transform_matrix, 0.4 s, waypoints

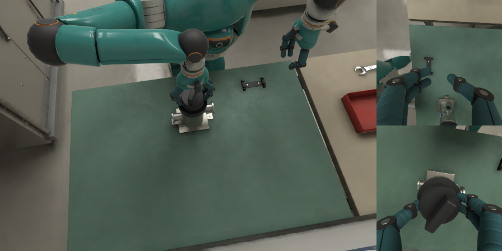R 340 -202 162, 1 0 -100, 8 100 0, 63, tips 0 -41 145, 12 39 146, -12 40 146. L 368 117 214, -1 -1 -100, 96 -27 0, 30, tips 0 24 145, 12 -23 146, -12 -23 147. Base. Camera 681 -364 833, -36 15 -92, 41 91 -1
right matrix: -0.997 0.076 0.007 0.340 0.076 0.997 0.001 -0.202 -0.007 0.001 -1.000 0.162; gripper: 0.063; thumb: 0.000 -0.041 0.145; index: 0.012 0.039 0.146; middle: -0.012 0.040 0.146
left matrix: 0.268 0.963 -0.006 0.368 0.963 -0.268 -0.007 0.117 -0.009 -0.004 -1.000 0.214; gripper: 0.030; thumb: 0.000 0.024 0.145; index: 0.012 -0.023 0.146; middle: -0.012 -0.023 0.147
base: 0.000 0.000 0.000

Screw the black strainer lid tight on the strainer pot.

right matrix: -0.996 0.088 0.006 0.339 0.088 0.996 0.000 -0.202 -0.006 0.001 -1.000 0.162; gripper: 0.072; thumb: 0.000 -0.046 0.145; index: 0.012 0.044 0.147; middle: -0.012 0.045 0.146
left matrix: 0.268 0.963 -0.005 0.367 0.963 -0.268 -0.008 0.117 -0.009 -0.003 -1.000 0.214
